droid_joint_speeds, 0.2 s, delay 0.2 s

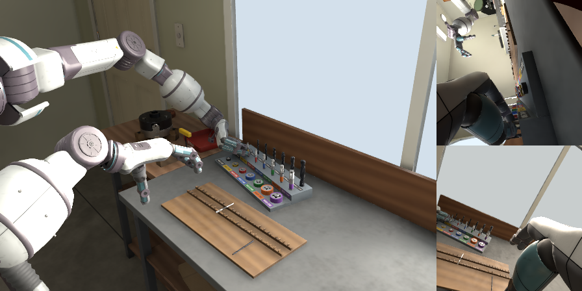R joints 92 34 -73 126 -134 52 -134, 578 162 282, 12 38 -92, 58 72 37, 119, tips 21 -14 152, 30 130 154, 6 130 154. L joints 108 89 -139 66 35 71 -27, 537 776 61, 94 0 -34, -6 98 -17, 0, tips 21 -47 153, 25 -67 154, 9 -56 79. Torso joints 477. Base. Camera 1068 -556 790, -40 81 -44, 91 42 -5

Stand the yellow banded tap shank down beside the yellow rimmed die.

[0.00, 0.00, 0.00, 0.00, 0.00, 0.00, 0.00, 0.00, 0.000, 0.000, 0.000, 0.000, 0.000, 0.000, 0.000, 0.000, 0.000, -0.02, -0.02, -0.01, -0.02, 0.03, 0.01, -0.01, 1.00, 0.000, 0.000, 0.000, 0.000, 0.000, 0.000, 0.000, 0.000, 0.000, 0.000, 0.000, 0.000, 0.00]
